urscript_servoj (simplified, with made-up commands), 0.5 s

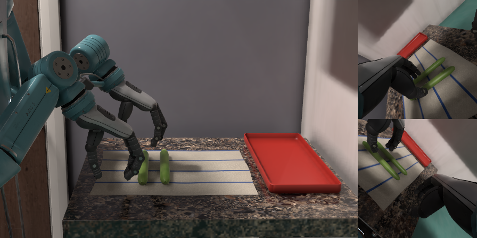R joints 18 9 -55 126 -11 -102 46, 343 -19 136, -1 0 -100, 99 12 -1, 41, tips 15 19 124, 21 75 125, 4 74 125. L joints 8 22 -28 133 1 -92 37, 391 162 140, 3 -3 -100, -100 -2 -3, 41, tips 15 -19 124, 21 -74 126, 4 -75 125. Torso joints 386. Base. Camera 435 -1015 518, 3 96 -27, 100 -3 1
right: servoj([0.3141, 0.1648, -0.9640, 2.1946, -0.1871, -1.7723, 0.8107])
right: rq_move(147)
right: set_thumb([0.015, 0.019, 0.124])
right: set_index([0.021, 0.075, 0.125])
right: set_middle([0.004, 0.074, 0.125])
left: servoj([0.1340, 0.3812, -0.4849, 2.3137, 0.0089, -1.5975, 0.6411])
left: rq_move(147)
left: set_thumb([0.015, -0.019, 0.124])
left: set_index([0.021, -0.074, 0.126])
left: set_middle([0.004, -0.075, 0.125])
set_torso([0.386])
set_base([0.000, 0.000, 0.0000])

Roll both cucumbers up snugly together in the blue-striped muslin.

right: rq_move(146)
right: set_middle([0.004, 0.075, 0.125])
left: servoj([-0.1511, 0.1901, -0.0463, 2.3901, 0.0872, -1.4991, 0.2343])
left: rq_move(146)
left: set_thumb([0.015, -0.018, 0.124])
set_base([0.000, 0.000, 0.0001])
